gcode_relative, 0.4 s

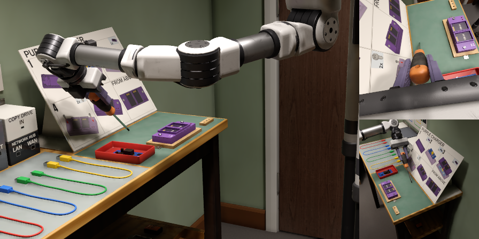R 786 46 125, -25 -66 -71, -95 31 5, 32. Camera 292 1515 518, 18 -94 -29, -98 -18 -5

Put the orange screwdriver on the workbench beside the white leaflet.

G91 G1 X8.1 Y30.1 Z-46.1 A0.1 B0.2 C0.2 S21.8
